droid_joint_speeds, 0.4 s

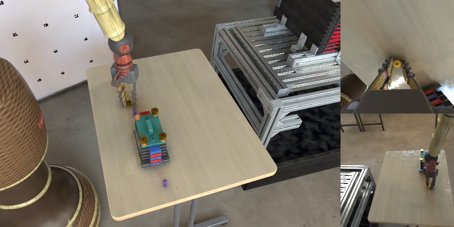R joints -12 28 46 89 0 16 -52, 514 107 723, 0 0 -100, 90 -43 0, 24. Torso joints 238. Camera 512 -713 1538, 14 66 -74, 98 -20 1

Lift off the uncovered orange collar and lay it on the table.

[0.00, -0.01, 0.00, 0.01, 0.00, 0.00, 0.00, 0.71, 0.000]
